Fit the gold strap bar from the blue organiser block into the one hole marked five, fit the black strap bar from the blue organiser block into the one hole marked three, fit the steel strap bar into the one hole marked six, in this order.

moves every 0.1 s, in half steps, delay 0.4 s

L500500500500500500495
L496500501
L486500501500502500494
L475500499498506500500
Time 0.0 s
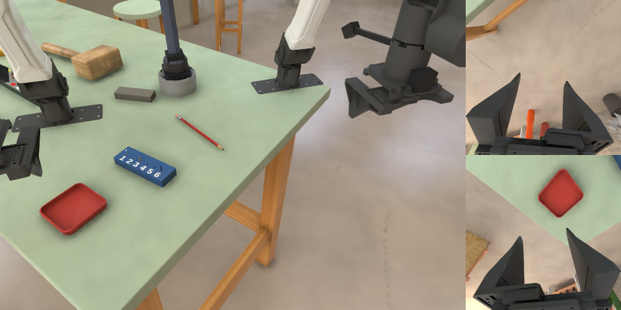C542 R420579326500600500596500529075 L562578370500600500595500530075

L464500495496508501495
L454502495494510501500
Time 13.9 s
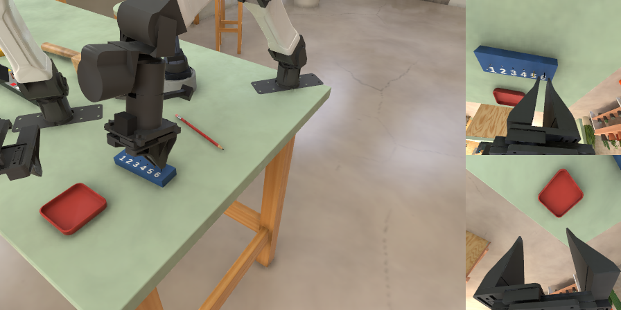C542 R420579326500600500596500529075 L465600357481596479586506450013

L500504500
hold
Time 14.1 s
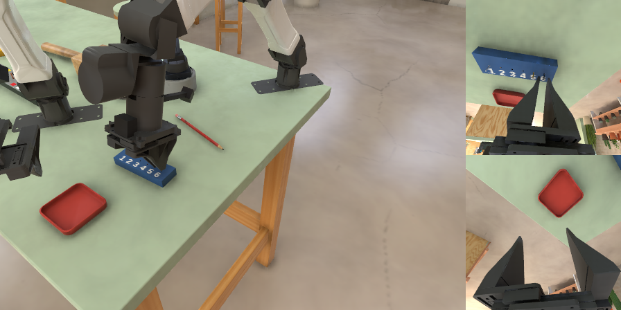C542 R420579326500600500596500529075 L465601357481596479586506449013

hold
hold
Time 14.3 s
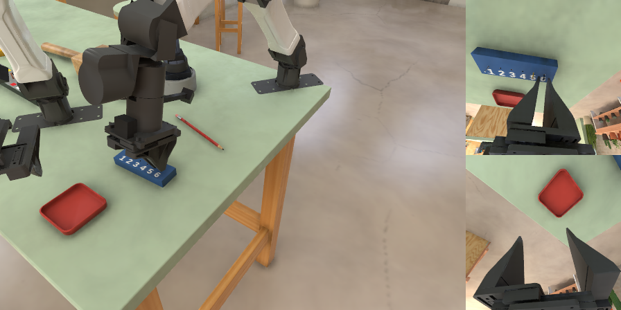C542 R420579326500600500596500529075 L465601356481596479586506449013

hold
L499492496
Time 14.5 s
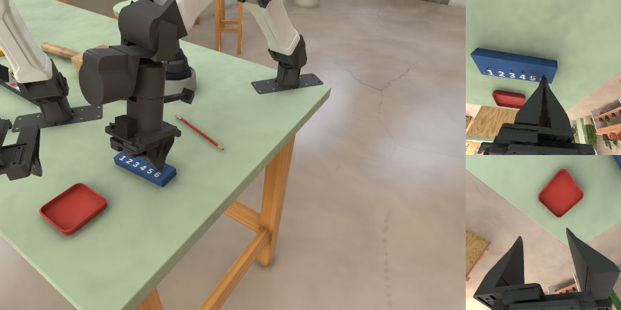C542 R420579326500600500596500529075 L465602357481596479586506449001

L499480496
L500468498
L502466498
L498472502
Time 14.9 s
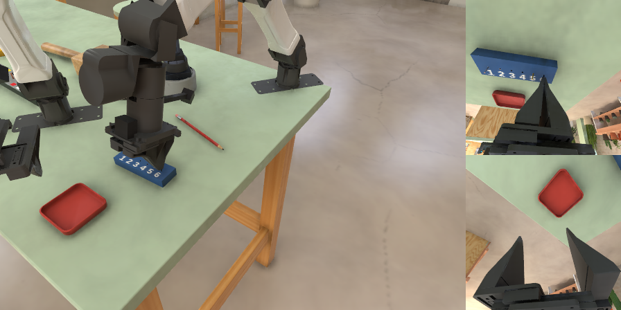C542 R420579326500600500596500529075 L465602357481596480586506449000

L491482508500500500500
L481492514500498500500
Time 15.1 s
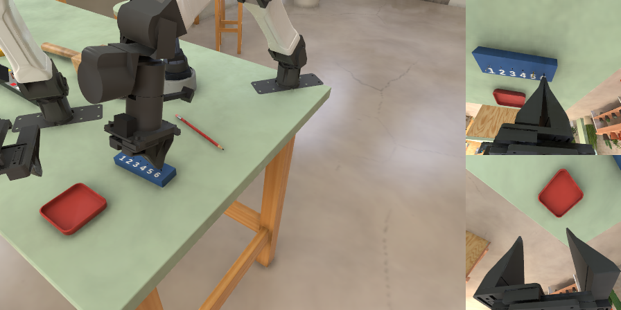C542 R420579326500600500596500529075 L465601356481596480586506449000

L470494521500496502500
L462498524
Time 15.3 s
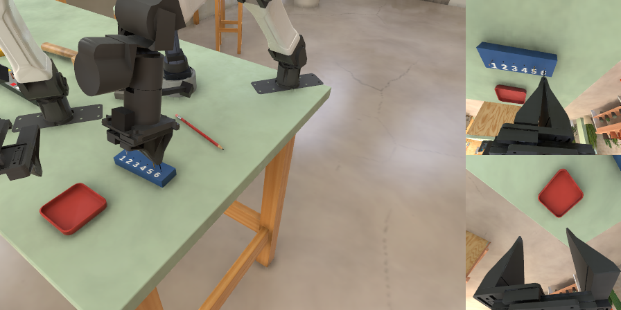C542 R420579326500600500596500529075 L465597356481596479586506449001

L460502525500496500500
L466510521500496500500
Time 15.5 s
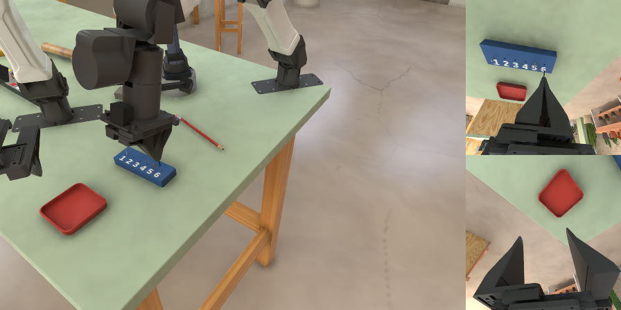C542 R420579326500600500596500529075 L465595357481596479586506449000

L473514518
L480518512
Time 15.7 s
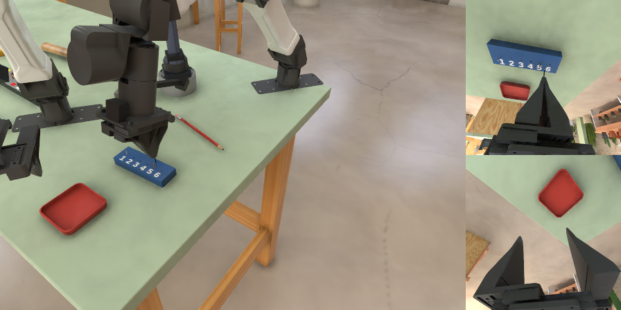C542 R420579326500600500596500529075 L462594358480596479586507449000

L489520506
L495518503
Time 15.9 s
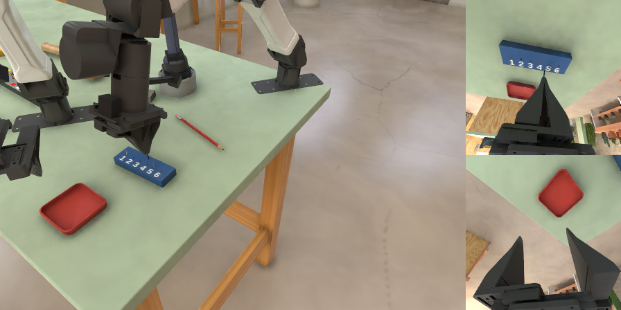C542 R420579326500600500596500529075 L458594360480596479586507450000

L498514500
hold
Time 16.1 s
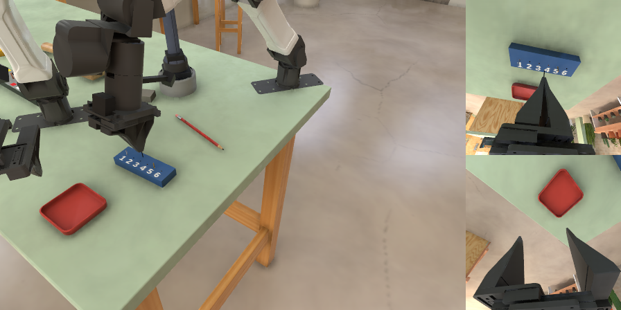C542 R420579326500600500596500529075 L456595362480596479587507451000

hold
hold
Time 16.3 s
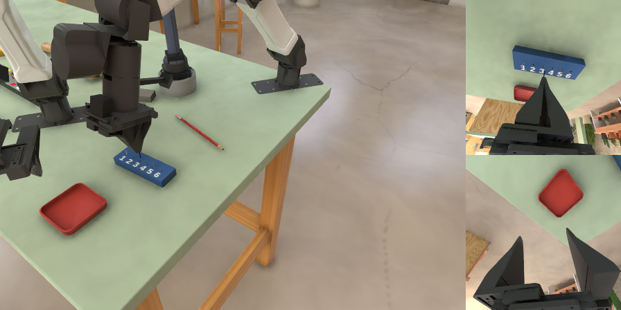C542 R420579326500600500596500529075 L454597363480596479587507451000

L498504500500494500500
L498506500502490502500
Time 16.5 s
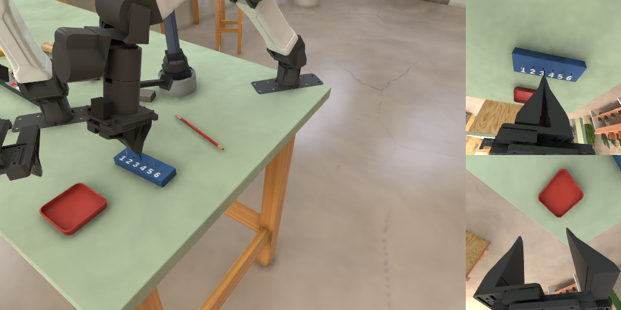C542 R420579326500600500596500529075 L454598363480596479587507451000

hold
L498506500
L498508498500498500500
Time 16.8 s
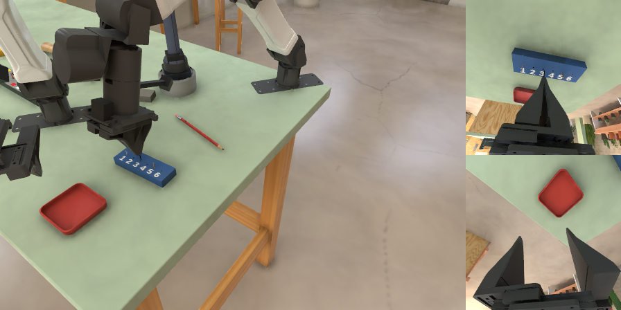C542 R420579326500600500596500529075 L454598363480596479587507451000

L498510498
hold
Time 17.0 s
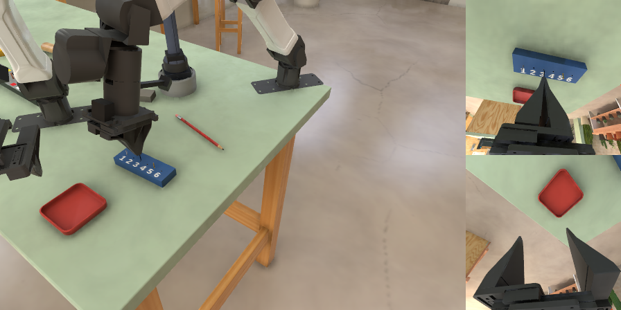C542 R420579326500600500596500529075 L454598363480596479588508454000

hold
hold
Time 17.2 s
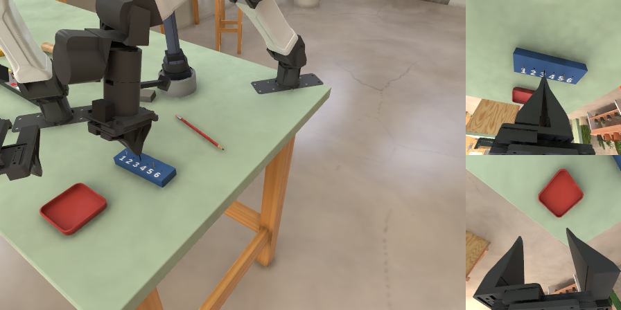C542 R420579326500600500596500529075 L454598363480596479589508454000

L500510500
L500516500
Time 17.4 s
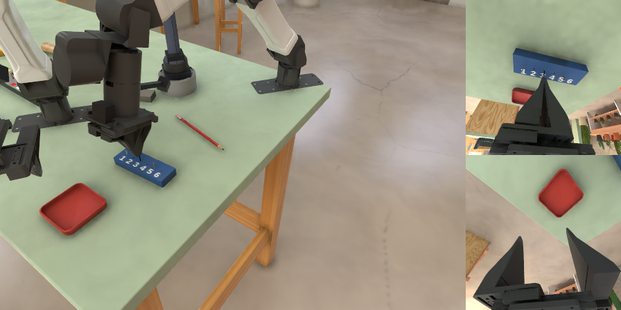C542 R420579326500600500596500529075 L453599363480596479589508455000

L500518500
L500514500
L500510500
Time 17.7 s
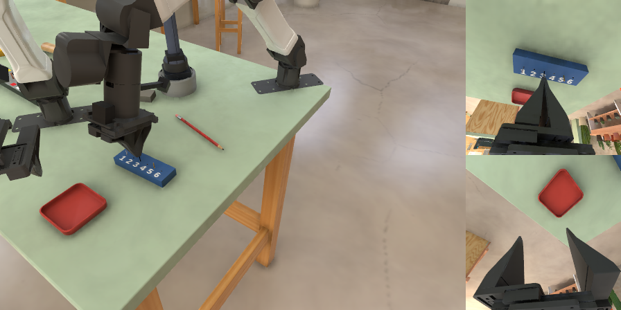C542 R420579326500600500596500529075 L453599363480596479589508455000

hold
hold
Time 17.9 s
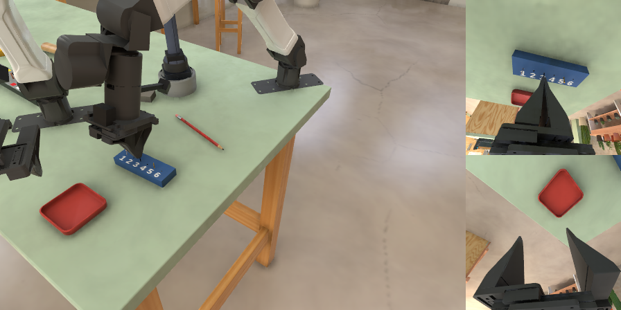C542 R420579326500600500596500529075 L454601363480596479589508455000

L498508500500500500513
hold
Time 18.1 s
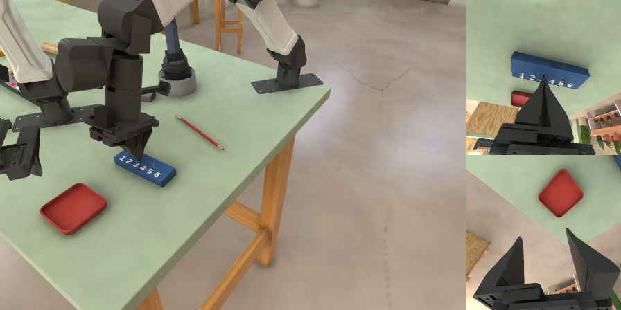C542 R420579326500600500596500529075 L454601363480596479589508455000

hold
hold
L500500498
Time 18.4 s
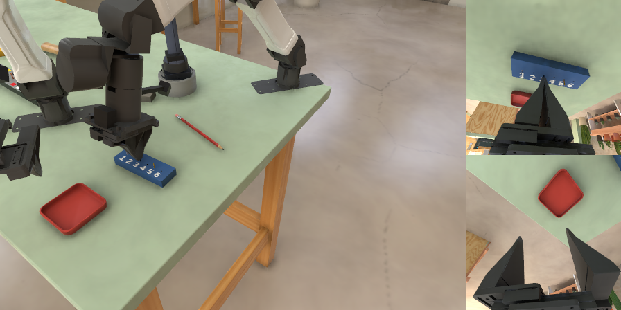C542 R420579326500600500596500529075 L454602363480596479589508455000

L500492498
L498484498
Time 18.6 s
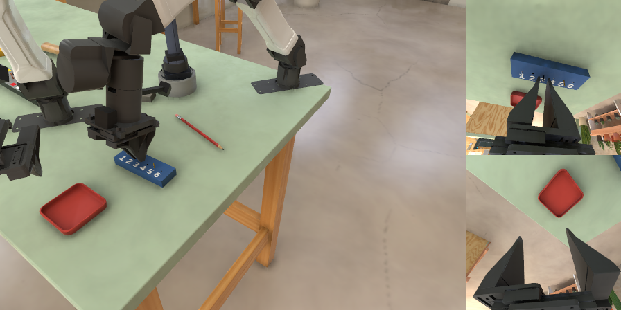C542 R420579326500600500596500529075 L454602364480596479589508455013

L498478500
L498480502
L497486505
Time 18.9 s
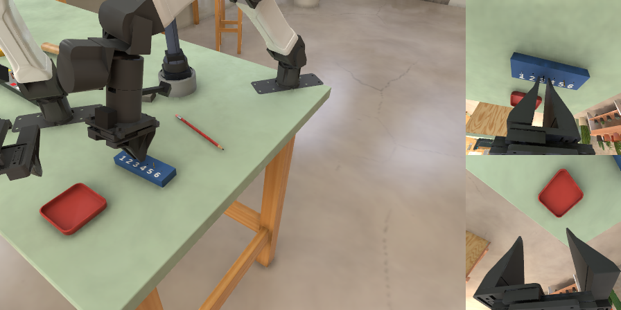C542 R420579326500600500596500529075 L454602364480596479589509455013

L491492508
L484496510500500498500
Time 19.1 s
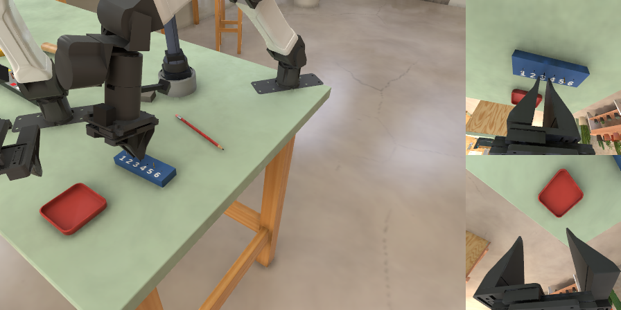C542 R420579326500600500596500529075 L453600363480596479589509455013

L478500513499502496500
L475504517501504496500
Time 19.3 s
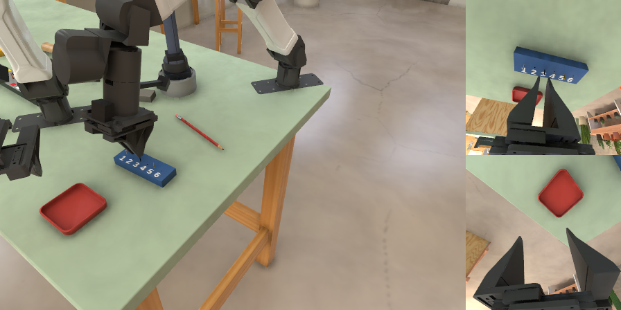C542 R420579326500600500596500529075 L453598363480596479589509454013

L477506517
L481510514502502498500
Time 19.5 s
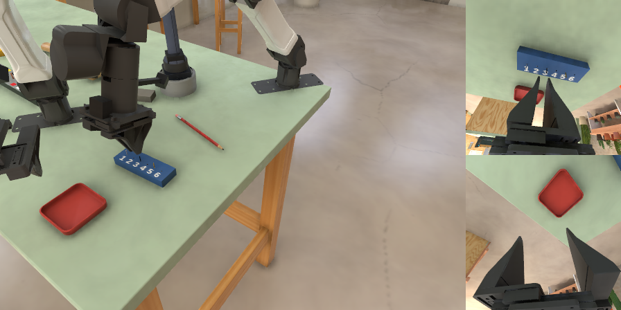C542 R420579326500600500596500529075 L452597364480596479589509454013

L486510511
L491508508
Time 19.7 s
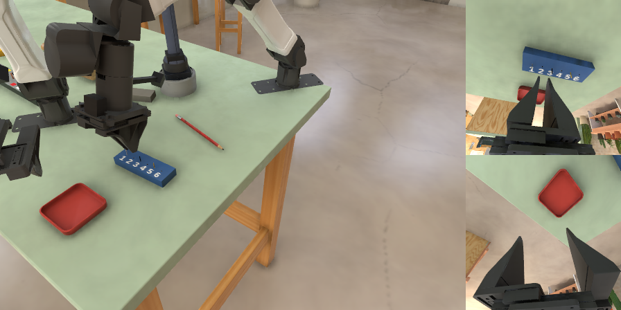C542 R420579326500600500596500529075 L450597365480596478588508454013

hold
hold
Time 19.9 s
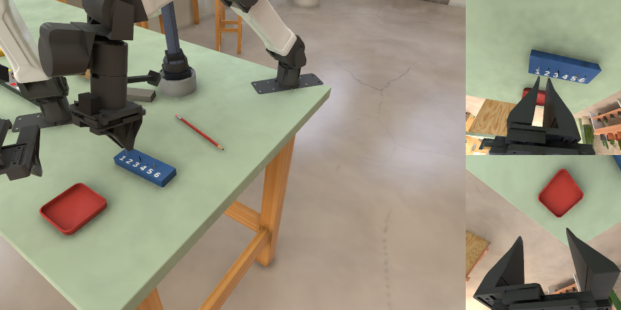C542 R420579326500600500596500529075 L447598367481596479588507452013

L500502500
hold
